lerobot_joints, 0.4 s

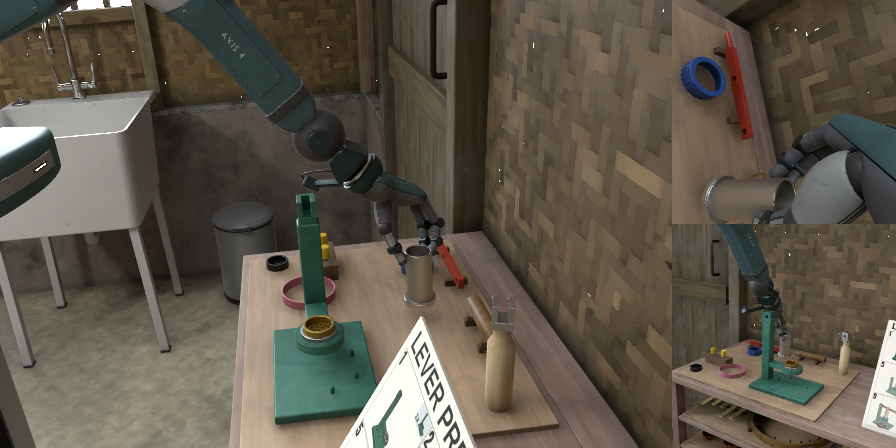R joints -13 56 88 -7 -37, 721 143 129, 27 -31 -91, 75 66 0, 33, tips 16 22 124, 23 68 125, 7 71 126. Torso joints 750. Base. Camera 761 -727 584, -16 89 -42, 99 15 -7
{"j1.pos": -12.8, "j2.pos": 56.3, "j3.pos": 87.6, "j4.pos": -7.4, "j5.pos": -36.6, "grip.pos": 34, "thumb_x.pos": 16.2, "thumb_y.pos": 21.7, "thumb_z.pos": 124.5, "index_x.pos": 23.4, "index_y.pos": 67.9, "index_z.pos": 125.4, "middle_x.pos": 6.6, "middle_y.pos": 71.4, "middle_z.pos": 125.8, "t1.pos": 749.8, "forward.pos": 0.0, "left.pos": 0.0, "turn_left.pos": 0.0}

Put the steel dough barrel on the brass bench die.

{"j1.pos": -7.2, "j2.pos": 45.2, "j3.pos": 99.0, "j4.pos": -7.3, "j5.pos": -36.6, "grip.pos": 16, "thumb_x.pos": 16.3, "thumb_y.pos": 37.6, "thumb_z.pos": 120.8, "index_x.pos": 23.4, "index_y.pos": 61.2, "index_z.pos": 123.3, "middle_x.pos": 5.6, "middle_y.pos": 59.3, "middle_z.pos": 121.7, "t1.pos": 749.8, "forward.pos": 0.0, "left.pos": 0.0, "turn_left.pos": 0.0}
